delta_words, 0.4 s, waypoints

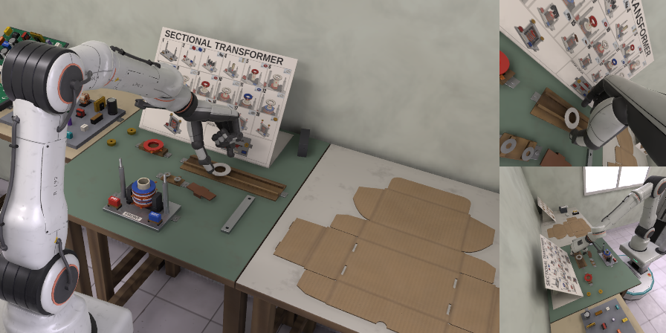R -34 848 1208, 29 94 -19, 57 -1 82, 42, tips 21 23 176, 21 110 178, 9 62 105, -14 57 94, -30 55 84. Base. Camera 899, 3 58 81, 100 -5 0

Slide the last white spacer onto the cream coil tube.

R left 2 down 25 ccw 1 open 1t500500500i500500500m500500500l501500500 B500500500
